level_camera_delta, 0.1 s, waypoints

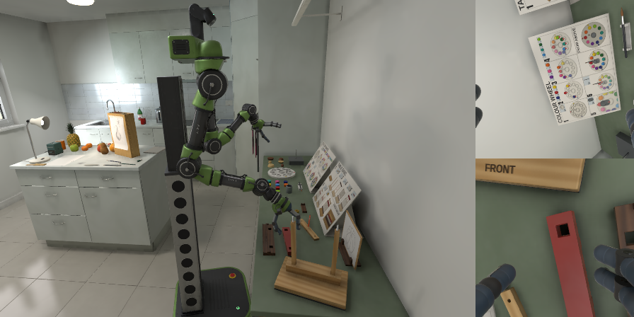R 214 706 1058, 26 94 -23, -94 30 15, 71, tips 0 -45 145, 12 43 147, -12 44 147. L 227 405 1731, 86 50 -3, -45 79 42, 126, tips 0 75 145, 12 -74 147, -12 -74 147. Base. Camera 1618, -1 32 95, 100 3 0

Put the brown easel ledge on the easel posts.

R468515538511495504501t500500500i500500500m500500500 L500500500499499500500 B500500500
